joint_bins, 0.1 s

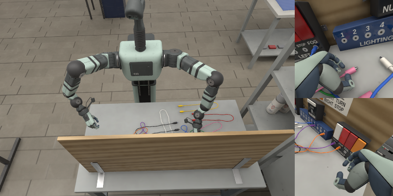R joints 128 18 -44 120 -67 -1 -40, 404 -289 154, -11 41 -91, 97 26 0, 10, tips 14 24 91, 15 55 92, 5 37 63, -9 34 56. L joints 105 44 -1 104 -33 28 -20, 484 311 12, 21 -48 -85, -92 -40 0, 11, tips 15 -23 90, 14 -56 92, 5 -37 62, -8 -33 56. Torso joints 830. Base. Camera 1000 49 1247, -59 -1 -81, 2 100 -3

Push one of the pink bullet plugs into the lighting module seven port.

128 128 128 128 128 128 128 31 128 128 128 128 128 128 128 128 128 128 128 128 126 127 129 126 128 127 128 34 128 128 128 128 128 128 128 128 128 128 128 128 128 128 128 128
